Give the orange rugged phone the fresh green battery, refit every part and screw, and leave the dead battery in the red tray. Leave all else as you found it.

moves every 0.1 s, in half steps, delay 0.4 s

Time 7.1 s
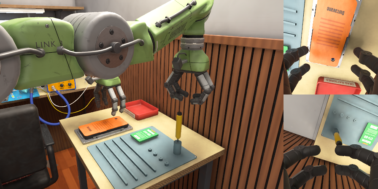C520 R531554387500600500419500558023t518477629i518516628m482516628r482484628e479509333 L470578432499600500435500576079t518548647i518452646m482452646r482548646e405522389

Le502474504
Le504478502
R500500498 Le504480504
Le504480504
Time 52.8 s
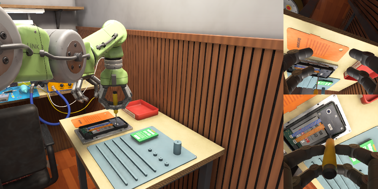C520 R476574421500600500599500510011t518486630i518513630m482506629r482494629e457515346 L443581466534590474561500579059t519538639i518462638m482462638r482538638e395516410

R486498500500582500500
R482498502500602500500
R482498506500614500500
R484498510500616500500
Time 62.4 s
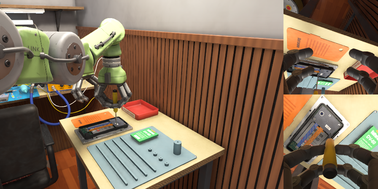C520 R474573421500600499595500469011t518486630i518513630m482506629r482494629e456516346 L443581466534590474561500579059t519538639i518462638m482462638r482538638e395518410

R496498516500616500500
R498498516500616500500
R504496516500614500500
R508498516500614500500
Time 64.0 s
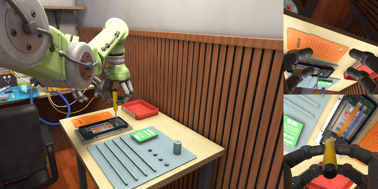C520 R477572430500600500415500553011t518486630i518513630m482506629r482494629e459522356 L443581466534590474561500579059t519538639i518462638m482462638r482538638e395518410

R502498492500540500500
R500498494
hold
hold
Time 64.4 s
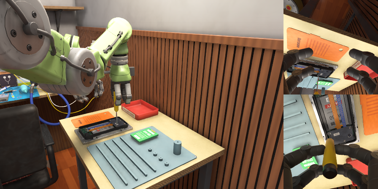C520 R480572427500600500477500597011t518486630i518513630m482506629r482494629e460524354 L443581466534590474561500579059t519538639i518462638m482462638r482538638e395518410

hold
hold
hold
R498502498
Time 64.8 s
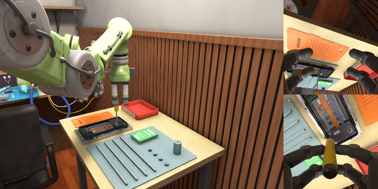C520 R480572426500600500495500600011t518486630i518513630m482506629r482494629e460525353 L443581466534590474561500579059t519538639i518462638m482462638r482538638e395518410

R498504498
R498504496
R500504496
R500504496
R500502498
hold
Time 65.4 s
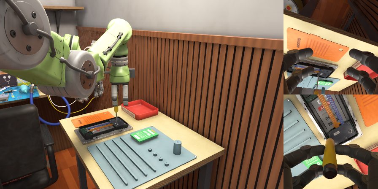C520 R480573427500600500495500600011t518486630i518513630m482506629r482494629e460525353 L443581466534590474561500579059t519538639i518462638m482462638r482538638e395518410

R498500496
hold
R500500496
R500500498500496500500
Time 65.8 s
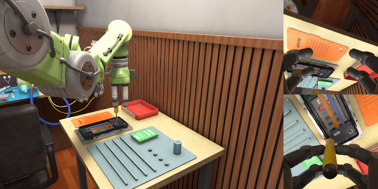C520 R480574427500600500495500600011t518486630i518513630m482506629r482494629e460526353 L443581466534590474561500579059t519538639i518462638m482462638r482538638e395518410

R500500502500476500500
R498500506500448500500
R494500510500418500500
R490500512500398500500
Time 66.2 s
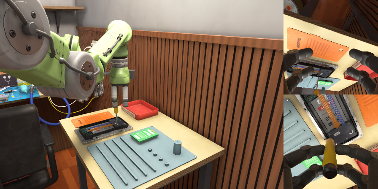C520 R480574427500600500494500600011t518486630i518513630m482506629r482494629e460526353 L443581466534590474561500579059t519538639i518462638m482462638r482538638e395518410

R486500510502390500500
R482500508502386500500
R482500506500386500500
R480500501500386500500
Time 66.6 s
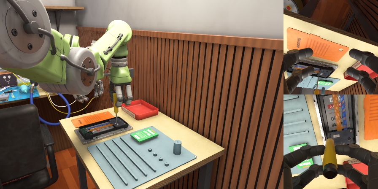C520 R479574429500600500443500582011t518486630i518513630m482506629r482494629e460523355 L443581466534590474561500579059t519538639i518462638m482462638r482538638e395518410

R480500495502386500500
R480500491502386500500
R482500488500386500500
R484500486500386500500
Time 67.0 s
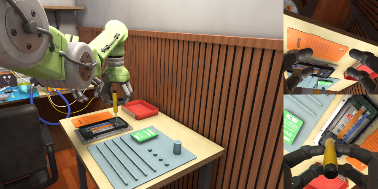C520 R475574431500600499403500523011t518486630i518513630m482506629r482494629e459522356 L443581466534590474561500579059t519538639i518462638m482462638r482538638e395518410

R486500482500386500500
R489500480500386500500
R493500478500386500500
R499500478500386502500
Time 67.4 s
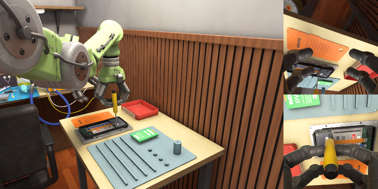C520 R471574430500600500418500443011t518486630i518513630m482506629r482494629e457521355 L443581466534590474561500579059t519538639i518462638m482462638r482538638e395518410

R503500478500386502500
R507500478500386500500
R511500480500386500500
R514500482500386500500
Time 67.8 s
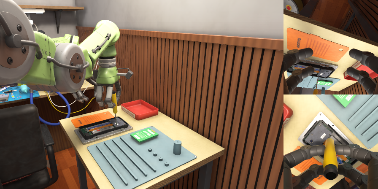C520 R469574426500600500488500401011t518486630i518513630m482506629r482494629e455522351 L443581466534590474561500579059t519538639i518462638m482462638r482538638e395518410

R516500486500386500500
R516500488500390500500
R514500492500408500500
R512500496500432500500
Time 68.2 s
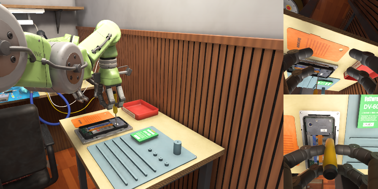C520 R472574422500600500573500432011t518486630i518513630m482506629r482494629e456520347 L443581466534590474561500579059t519538639i518462638m482462638r482538638e395518410

R506498498500472500500
R500496498500504500500
R498494498500512500500
hold
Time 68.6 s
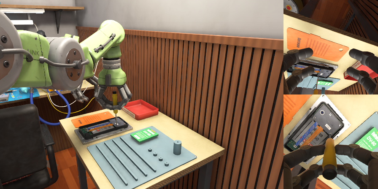C520 R474574421500600500599500488011t518486630i518513630m482506629r482494629e456519345 L443581466534590474561500579059t519538639i518462638m482462638r482538638e395518410

hold
hold
hold
hold
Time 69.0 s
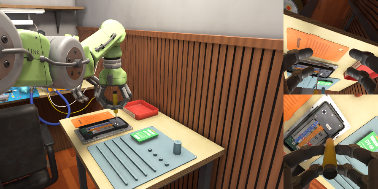C520 R475573421500600500600500490011t518486630i518513630m482506629r482494629e457518346 L443581466534590474561500579059t519538639i518462638m482462638r482538638e395518410

hold
hold
hold
hold
hold
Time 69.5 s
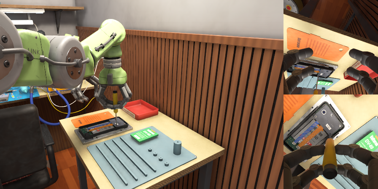C520 R475573421500600500600500490011t518486630i518513630m482506629r482494629e457518346 L443581466534590474561500579059t519538639i518462638m482462638r482538638e395518410

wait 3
R502494498
R500490498500504500500
R498490498500526500500
R494496500500552500500
R490498504500580500500
R490498508500600500500
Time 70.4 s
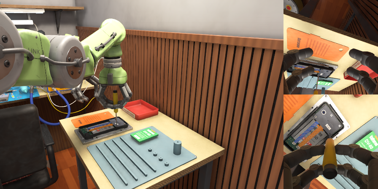C520 R475573421500600500599500490011t518486630i518513630m482506629r482494629e457518346 L443581466534590474561500579059t519538639i518462638m482462638r482538638e395518410

R492498512500608500500
R492498514500610500500
R496498518502612500500
R499498520502612500500
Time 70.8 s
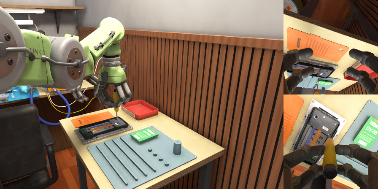C520 R473572422500600500580500439011t518486630i518513630m482506629r482494629e456519347 L443581466534590474561500579059t519538639i518462638m482462638r482538638e395518410

R503498520500612500500
R505498520500612500500
R511498520500612500500
R515498520502612500500
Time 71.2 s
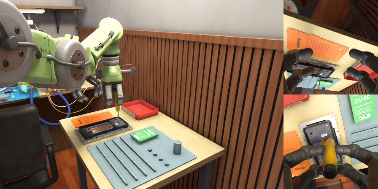C520 R472572426500600500520500402011t518486630i518513630m482506629r482494629e456520350 L443581466534590474561500579059t519538639i518462638m482462638r482538638e395518410

R520498519502612498500
R522498515500612498500
R524496511500612500500
R526498507502612500500
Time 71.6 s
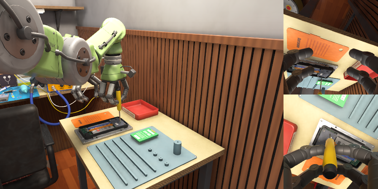C520 R474572431499600499442499418011t518486630i518513630m482506629r482494629e458519355 L443581466534590474561500579059t519538639i518462638m482462638r482538638e395518410

R528498505502612500500
R526498501500608500500
R522496497500592500500
R516498494500570500500
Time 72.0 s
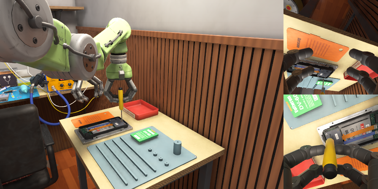C520 R479572434500600500401500487011t518486630i518513630m482506629r482494629e460518359 L443581466534590474561500579059t519538639i518462638m482462638r482538638e395518410

R508498496502538500500
hold
R498498496500502500500
hold
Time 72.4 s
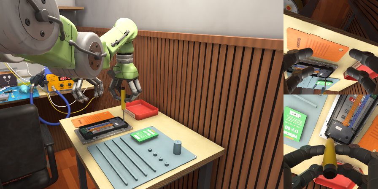C520 R484572435500600500417500556011t518486630i518513630m482506629r482494629e463517361 L443581466534590474561500579059t519538639i518462638m482462638r482538638e395518410

hold
hold
hold
R502500494500504500500
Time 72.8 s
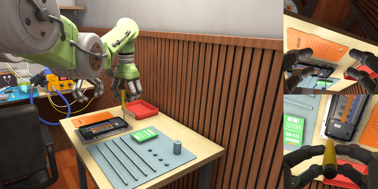C520 R485572435500600500424500565011t518486630i518513630m482506629r482494629e463517361 L443581466534590474561500579059t519538639i518462638m482462638r482538638e395518410

R504504490500508500500
R502504492
R500504494
R500502498
R500504498500502500500
R500502498
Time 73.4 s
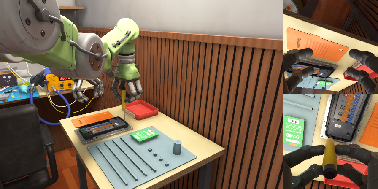C520 R485573434500600500426500567011t518486630i518513630m482506629r482494629e464518360 L443581466534590474561500579059t519538639i518462638m482462638r482538638e395518410

R498504496
hold
hold
R500498496
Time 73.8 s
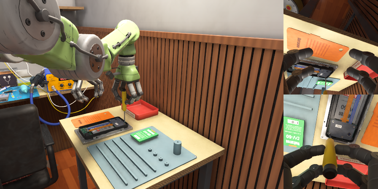C520 R485574434500600500427500568011t518486630i518513630m482506629r482494629e464518360 L443581466534590474561500579059t519538639i518462638m482462638r482538638e395518410

R500492496
R500490496
R500490498
hold
hold
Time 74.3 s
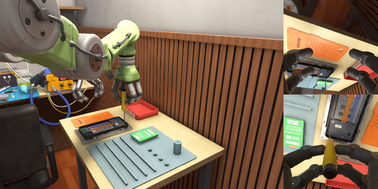C520 R485574434500600500427500568011t518486630i518513630m482506629r482494629e464518360 L443581466534590474561500579059t519538639i518462638m482462638r482538638e395518410

hold
R500498496
hold
hold
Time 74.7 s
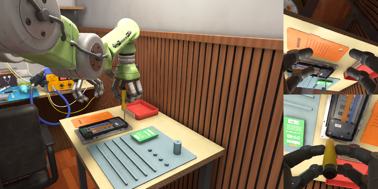C520 R485572434500600500427500568011t518486630i518513630m482506629r482494629e464517360 L443581466534590474561500579059t519538639i518462638m482462638r482538638e395518410

hold
R498500496
R498504496
R498506496
R500504496
R500502496
R500504496
hold
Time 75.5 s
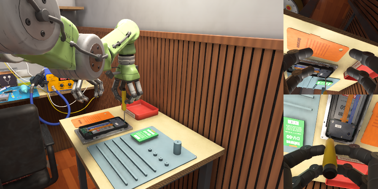C520 R485573434500600500427500568011t518486630i518513630m482506629r482494629e464518360 L443581466534590474561500579059t519538639i518462638m482462638r482538638e395518410

hold
R496500496500476500500
R490500498500448500500
R486500500500422500500
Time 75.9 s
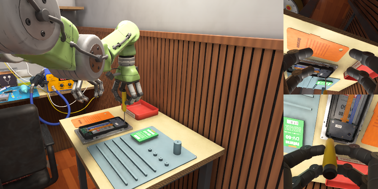C520 R485574434500600500427500568011t518486630i518513630m482506629r482494629e464518360 L443581466534590474561500579059t519538639i518462638m482462638r482538638e395518410

R484500500502404500500
R484500500502394500500
R484500496500392498500
R484500492500392498500
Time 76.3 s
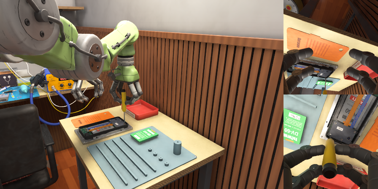C520 R484574434500600500412500548011t518486630i518513630m482506629r482494629e463518360 L443581466534590474561500579059t519538639i518462638m482462638r482538638e395518410

R484500490500392500500
R486500488500392500500
R488500486500394500500
R492500482500394500500
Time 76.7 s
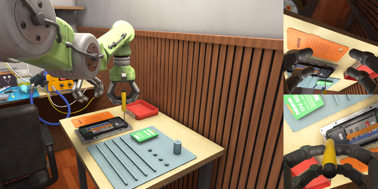C520 R481574435500600500404500474011t518486630i518513630m482506629r482494629e462517360 L443581466534590474561500579059t519538639i518462638m482462638r482538638e395518410

R495500480500394500500
R499500480500392502500
R501500480500392502500
R504500482500394500500
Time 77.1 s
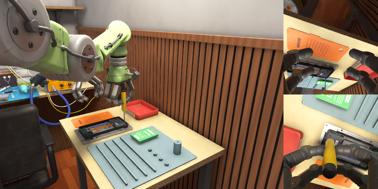C520 R478574432500600500451500413011t518486630i518513630m482506629r482494629e460518358 L443581466534590474561500579059t519538639i518462638m482462638r482538638e395518410

R508500482500394500500
R510500484500394500500
R512500486500392500500
R514500488500392500500
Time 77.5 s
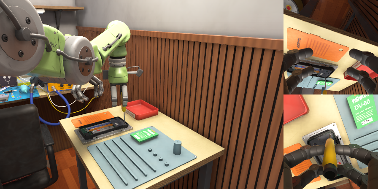C520 R478574429500600500527500404011t518486630i518513630m482506629r482494629e459519355 L443581466534590474561500579059t519538639i518462638m482462638r482538638e395518410

R514500492500396502500
R512500494500414502500
R510500496500436500500
R504498496500474500500
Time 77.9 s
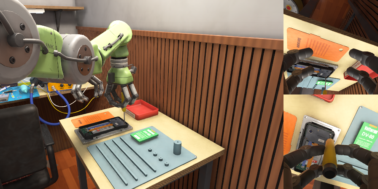C520 R480574426500600500587499451011t518486630i518513630m482506629r482494629e460518352 L443581466534590474561500579059t519538639i518462638m482462638r482538638e395518410

R498494498500504500500
R498492498500512500500
R498492498500510500500
R496494498500528500500
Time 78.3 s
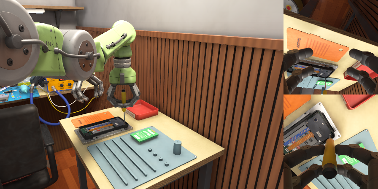C520 R483574426500600500600500505011t518486630i518513630m482506629r482494629e461515352 L443581466534590474561500579059t519538639i518462638m482462638r482538638e395518410

R490496498502554500500
R486496500502582500500
R482498502500602500500
R484498508500612500500
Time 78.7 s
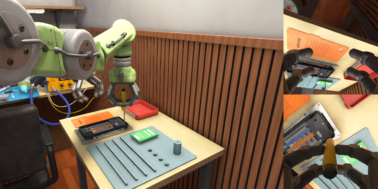C520 R482573426500600499600500496011t518486630i518513630m482506629r482494629e461515352 L443581466534590474561500579059t519538639i518462638m482462638r482538638e395518410

R486498512500616500500
R490496514500616500500
R492498514500616500500
R498498516500616500500
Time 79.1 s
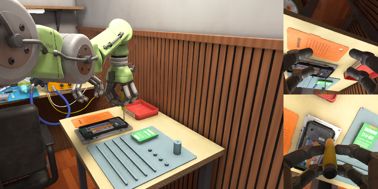C520 R479573427500600500571500430011t518486630i518513630m482506629r482494629e459518352 L443581466534590474561500579059t519538639i518462638m482462638r482538638e395518410

R502496516500614500500
R506496514500614500500
R508498512500616500500
R512498512502616500500
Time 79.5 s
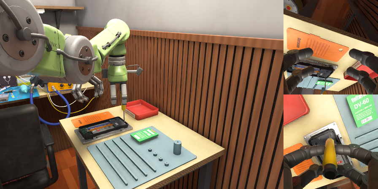C520 R477573430500600500504500400011t518486630i518513630m482506629r482494629e459518355 L443581466534590474561500579059t519538639i518462638m482462638r482538638e395518410

R516498508502616498500
R518498504500616498500
R518496500500614500500
R518496496500614500500
